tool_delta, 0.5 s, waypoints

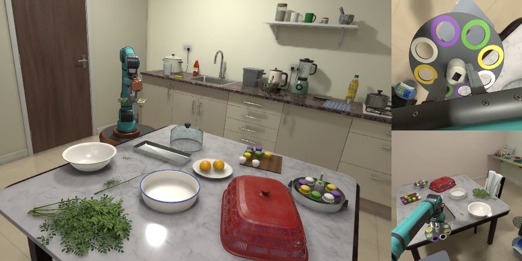R -393 418 1709, 0 100 -1, 93 0 37, 35. Base. Camera 654, 3 34 94, 100 -9 0

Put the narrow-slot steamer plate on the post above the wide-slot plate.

R500500499500500500494 B405523492
